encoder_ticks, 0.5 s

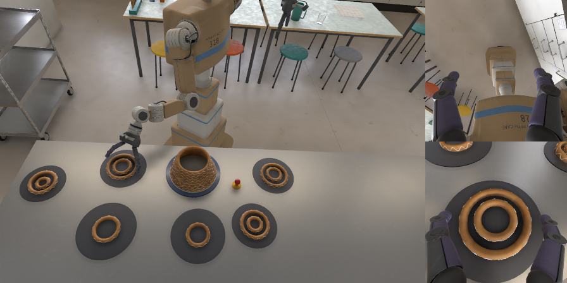R joints 23 11 99 105 16 -64 50, 46 -784 30, 4 -74 -67, -100 -5 0, 126, tips 0 -84 140, 0 83 141. L joints 155 -16 -146 62 -41 86 -95, 399 71 412, 1 0 -100, 0 -100 0, 126, tips 0 75 146, 0 -74 147. Torso joints 578. Base. Camera 651 -1181 994, -26 58 -77, 87 49 8
2307,2169,3173,3243,2232,1320,2615,126,0,-84,140,0,83,141,3810,1871,383,2757,1579,3031,972,126,0,75,146,0,-74,147,578,0,0,2048

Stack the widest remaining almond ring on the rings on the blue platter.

2313,2162,3197,3222,2189,1348,2636,118,0,-74,145,0,68,148,3810,1871,384,2758,1579,3031,973,126,0,75,146,0,-74,147,578,0,0,2048
